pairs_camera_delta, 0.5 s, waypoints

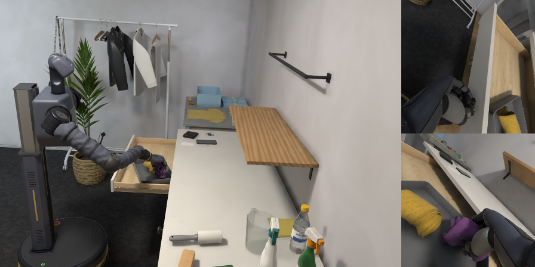R -258 226 2145, 17 86 49, 81 -40 43, 17, tips 15 30 125, 21 62 126, 4 61 125, -12 56 122, -28 58 109. L -545 176 2329, 92 39 -5, 11 -39 -92, 17, tips 15 -32 123, 21 -62 124, 4 -64 124, -13 -62 122, -27 -63 110. Base. Camera 1042, 6 -93 -35

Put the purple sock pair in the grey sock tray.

R: position x=-12 y=+13 z=-5 rotation rx=-1.2 ry=-0.9 rz=+2.1 grip=-3 thumb thumb_x=+0 thumb_y=+3 thumb_z=-1 index index_x=+0 index_y=+0 index_z=+0 middle middle_x=+0 middle_y=+0 middle_z=+0 ring ring_x=+0 ring_y=-1 ring_z=+0 little little_x=+0 little_y=+1 little_z=+0 | L: position x=-2 y=+0 z=+2 rotation rx=+0.0 ry=+0.1 rz=+0.3 grip=-15 thumb thumb_x=+3 thumb_y=-33 thumb_z=-15 index index_x=-1 index_y=+12 index_z=-3 middle middle_x=+1 middle_y=+15 middle_z=-9 ring ring_x=+0 ring_y=+0 ring_z=+0 little little_x=+0 little_y=+0 little_z=+0 | base forward=+0 left=+0 turn_left=+0.0
